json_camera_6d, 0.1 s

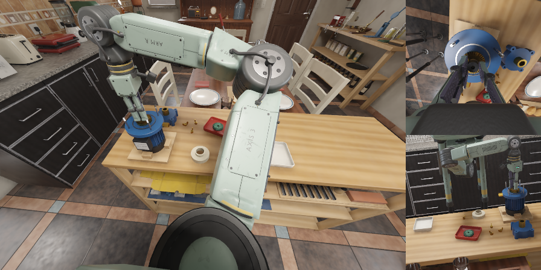R -221 -77 483, 0 69 73, -10 -72 68, 22. Base. Head 5 47. Camera 490, 0 -68 -73
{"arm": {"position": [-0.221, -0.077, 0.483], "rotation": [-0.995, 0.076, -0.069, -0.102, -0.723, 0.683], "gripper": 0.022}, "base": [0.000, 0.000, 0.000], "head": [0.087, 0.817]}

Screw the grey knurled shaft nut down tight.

{"arm": {"position": [-0.222, -0.077, 0.483], "rotation": [-0.998, 0.047, -0.042, -0.063, -0.725, 0.686], "gripper": 0.000}, "base": [0.000, 0.000, 0.000], "head": [0.088, 0.817]}
